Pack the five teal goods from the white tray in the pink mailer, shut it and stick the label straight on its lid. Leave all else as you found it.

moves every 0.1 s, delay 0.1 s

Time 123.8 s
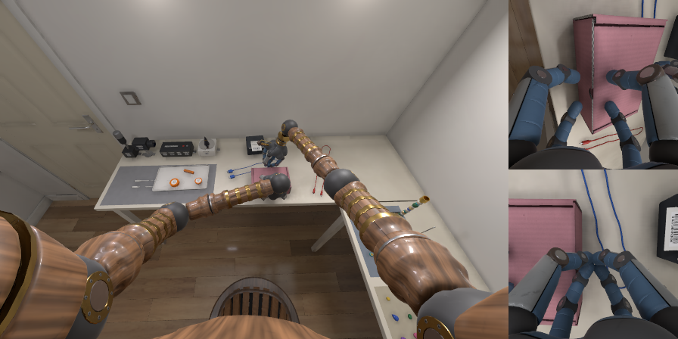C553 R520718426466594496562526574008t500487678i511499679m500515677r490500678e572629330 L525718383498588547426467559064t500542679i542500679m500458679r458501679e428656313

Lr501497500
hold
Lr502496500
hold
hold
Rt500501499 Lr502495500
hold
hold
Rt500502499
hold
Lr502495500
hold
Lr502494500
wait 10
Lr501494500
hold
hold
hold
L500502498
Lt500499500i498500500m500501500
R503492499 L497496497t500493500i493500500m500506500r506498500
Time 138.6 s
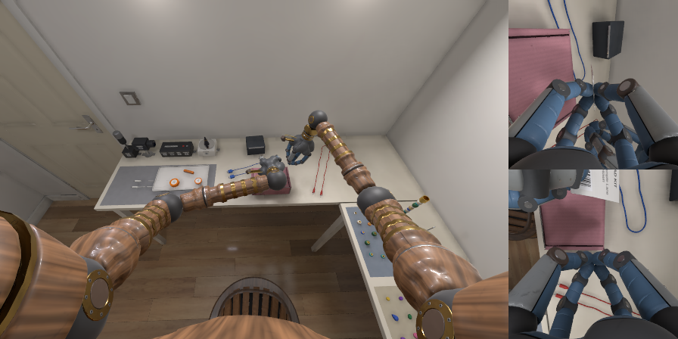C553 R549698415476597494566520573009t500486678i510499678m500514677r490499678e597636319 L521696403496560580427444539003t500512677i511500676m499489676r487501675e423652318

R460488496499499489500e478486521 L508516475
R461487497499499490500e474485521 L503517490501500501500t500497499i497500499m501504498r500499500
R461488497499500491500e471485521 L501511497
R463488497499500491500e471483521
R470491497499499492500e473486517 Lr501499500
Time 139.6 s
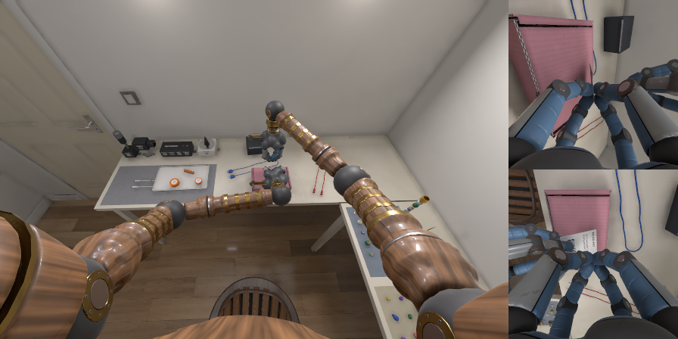C553 R523690413501600491568506574009t500486678i510499678m500514677r490499678e579626331 L524702396496559581428443538004t500512678i511500676m499489677r487501676e426654315

hold
hold
L500499499
hold
hold
hold
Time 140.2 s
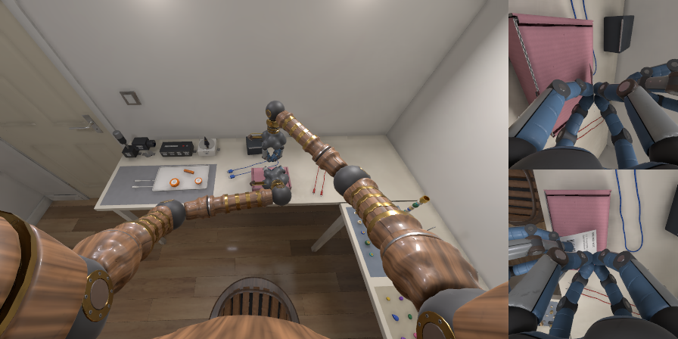C553 R523690413501600491568506574009t500486678i510499678m500514677r490499678e579626331 L524702396496559581428443538004t500512678i511500676m499489677r487501676e426654315

hold
hold
Lr501500499
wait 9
Rt500503499
hold
Lr501500500
hold
hold
Rt500502499
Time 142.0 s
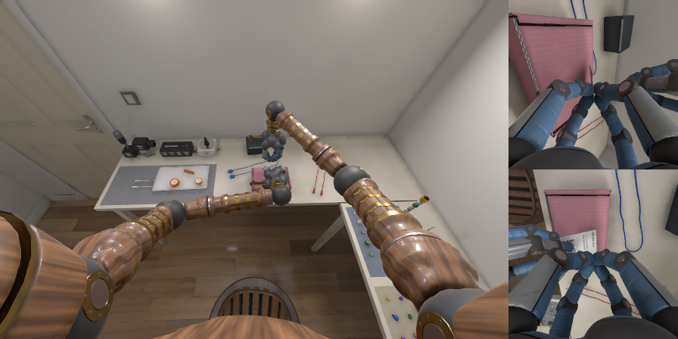C553 R523690413501600491568506574008t500486678i510499678m500514677r490500678e579626331 L524702396496559581428443538004t500512678i511500676m499489677r486501676e426654315

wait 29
Ri496500498
hold
hold
hold
hold
hold
hold
hold
hold
Ri496499498
hold
hold
Lr501501499
hold
hold
Lr502499499
hold
hold
hold
hold
hold
hold
hold
hold
Lr503499499
hold
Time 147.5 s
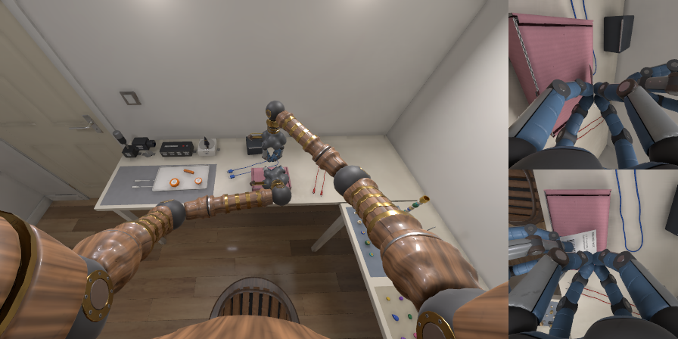C553 R523690413501600491568506574008t500486678i510499678m500514677r490500678e579626331 L524702396496559581428443538004t500512678i511500676m499489677r487501676e426654315

Lt500498499
hold
hold
hold
Lr503500498
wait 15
Lr504500498
hold
Lt500497498r503500498
hold
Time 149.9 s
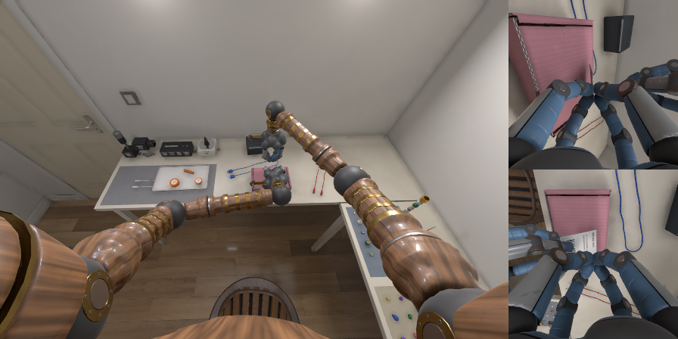C553 R523690413501600491568506574008t500486678i510499678m500514677r490500678e579626331 L524702396496559581428443538004t500513678i511500677m499489677r487501676e426654315

hold
hold
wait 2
L499503498500501499500
L499508498
L499510497
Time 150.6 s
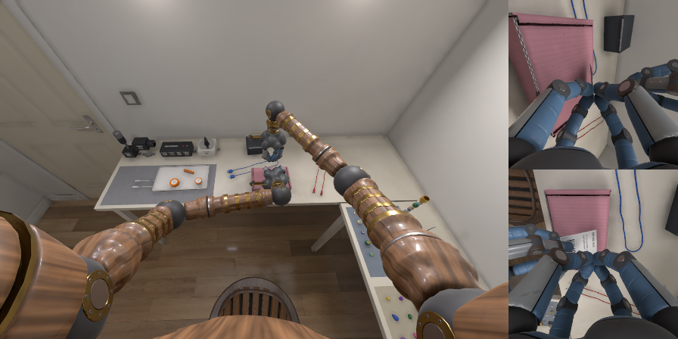C553 R523690413501600491568506574008t500486678i510499678m500514677r490500678e579626331 L524703396497559581427443539004t500512678i511500677m499489677r487501675e425655314

L500509495
L500508494
R500501498 L500508493
R500510496501500500500 L500509494
R501521494502500500500 L500509495
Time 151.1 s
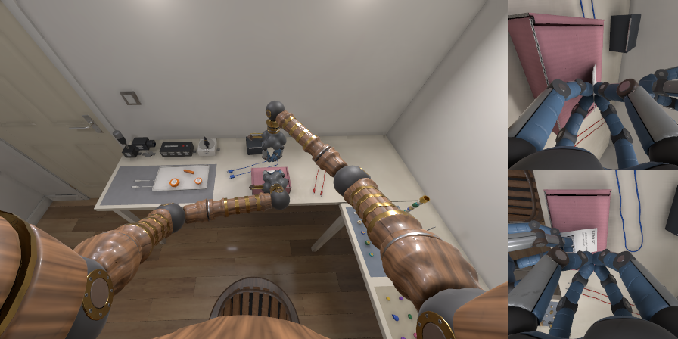C553 R523690413501600491568506574008t500486678i510499678m500514677r490500678e579626331 L524708394497559581427443539004t500512678i511500677m499489677r487501675e425656312

R501533492503500500500t500501499 L500507496
R501541490504500500500 L500505497
R501539490e500515488
R501532493502500500500t500502499e499509493
R501521496
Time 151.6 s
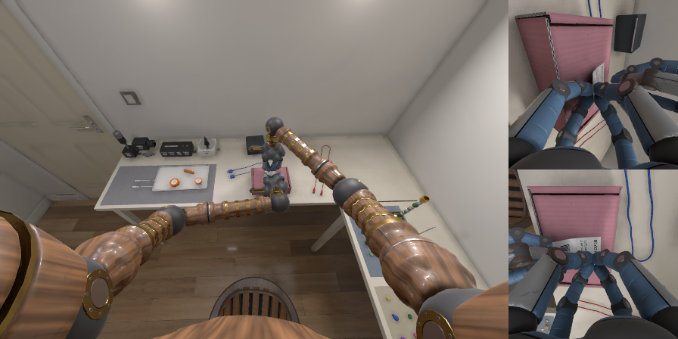C553 R524710409501600496568503574009t500486678i510499678m500514677r490499678e580636324 L524712393497559581427443539004t500512678i511500677m499489677r487501675e426657311

R500512497
R500505498
hold
Rt500504498i495500497m500496498r505499497 Lt500496498i496500498r502499500
Rt500509496i489500494m500491495r511499494
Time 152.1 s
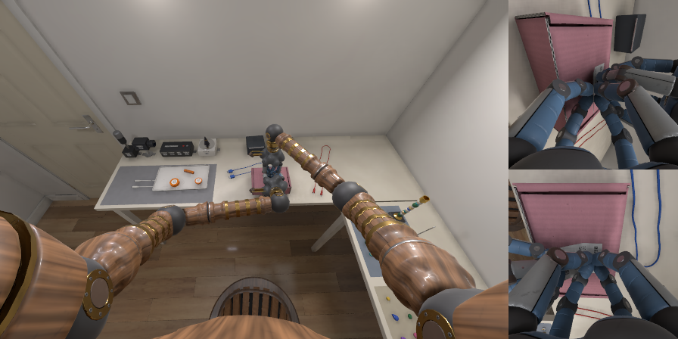C553 R524714409501600497568502574009t500486678i509499677m500514677r490499678e580637323 L524712393497559581427443539004t500513678i511500677m500489677r487501675e426657311

Rt500511495i486500492m500488494r514500492 Lt500497498i497500498m500504498r501499499
Rt500511495 Lt500499499i499500499m500501499r500500499
Lt500501500i501500500m500499500
R501502498i486500493 Lt500502500i501500500r499500500
Rt500511495 Lt500502500i502500500m500498500r498500500
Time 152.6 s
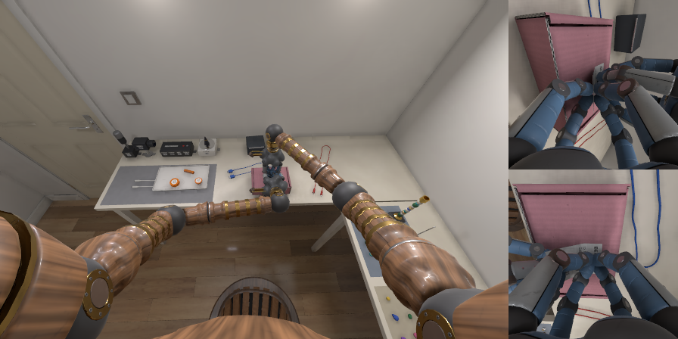C553 R524714409501600497568502574005t500488678i508500677m500513677r491500677e580637323 L524712393497559581427443539006t500513678i513500677m500488677r487501675e426657311

Lt500503500i503500500m500497500r497500500
Ri486500492 Lm500496500
Rr514500492 Lt500502500r500501500
Rt500511494 Lm499497500r502500500
hold
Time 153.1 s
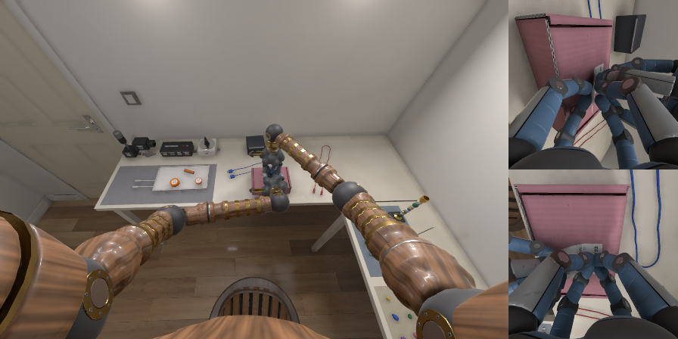C553 R524714409501600497567502574005t500489678i508500678m500513677r491501678e580637323 L524712393497559581427443539012t500517678i516500677m501485676r484501675e426657311

Rr514499492
Ri485499492 Lm498498501r501500500
hold
L500499497t500504500i503500500m498495501r497500500
L501499492t500505501i505500501m498492502r494500502
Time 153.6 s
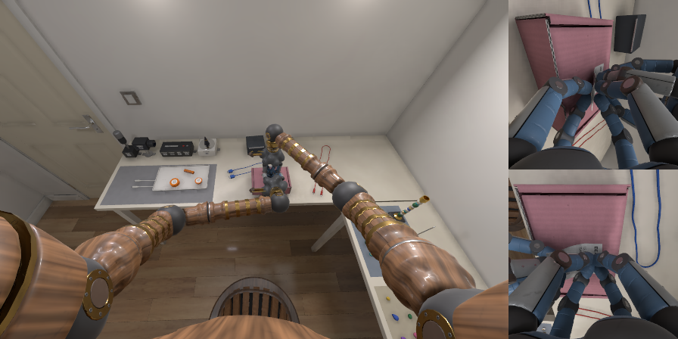C553 R524714409501600497568502574005t500489679i507500678m500514677r491501678e580637323 L524712393497559581427443539013t500517678i516500677m500484676r486501676e426657312

L502498485i505500502m499493502r493499503
L501498480i504500502m501497502r494499503
L501499476i503500501
L502503469t500501500
L503509464500499501500
